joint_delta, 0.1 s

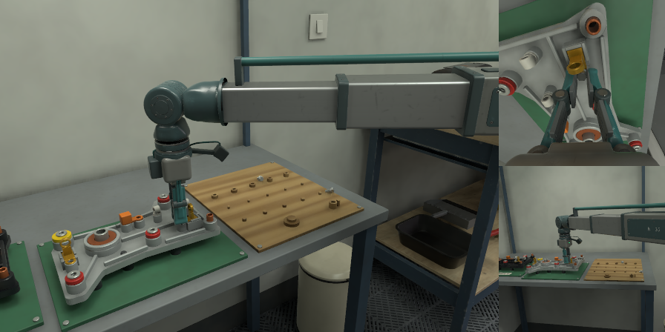R joints 41 89 173 173 0 -89 -28, 659 -525 71, 0 0 -100, 22 98 0, 12. Torso joints 657. Base. Camera 916 139 464, -50 -78 -38, -84 54 -1

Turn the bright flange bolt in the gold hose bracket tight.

R499499500500500501501515 B500500500
